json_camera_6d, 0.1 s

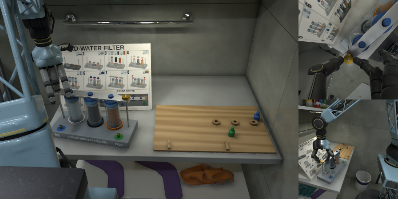R -373 -58 1096, 3 81 58, 46 50 -73, 26, tips 0 -25 176, 30 94 176, 0 25 178, -30 95 176. Base. Camera 780, -3 -81 -58
{"arm": {"position": [-0.373, -0.058, 1.096], "rotation": [0.887, -0.289, 0.360, 0.461, 0.504, -0.730], "gripper": 0.026, "thumb": [0.000, -0.025, 0.176], "index": [0.030, 0.094, 0.176], "middle": [0.000, 0.025, 0.178], "ring": [-0.030, 0.095, 0.176]}, "base": [0.000, 0.000, 0.000]}

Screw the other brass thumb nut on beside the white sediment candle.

{"arm": {"position": [-0.372, -0.057, 1.097], "rotation": [0.824, -0.348, 0.447, 0.566, 0.465, -0.681], "gripper": 0.027, "thumb": [0.000, -0.026, 0.176], "index": [0.030, 0.094, 0.176], "middle": [0.000, 0.024, 0.178], "ring": [-0.030, 0.095, 0.176]}, "base": [0.000, 0.000, 0.000]}
